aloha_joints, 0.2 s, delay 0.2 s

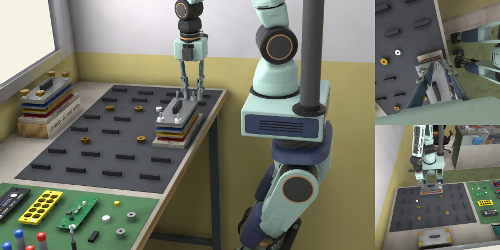R joints -18 10 -38 141 11 32 -119, 310 -92 97, 0 -1 -100, -100 -2 0, 31. Torso joints 393. Base. Camera -194 1584 776, 27 -87 -41, -96 -28 -5
[-0.316, 0.170, -0.659, 2.459, 0.187, 0.551, -2.085, 0.22, 0.393, 0.000, 0.000, 0.000]

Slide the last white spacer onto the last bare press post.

[-0.337, 0.130, -0.677, 2.453, 0.137, 0.586, -2.038, 0.25, 0.394, 0.000, 0.000, 0.000]
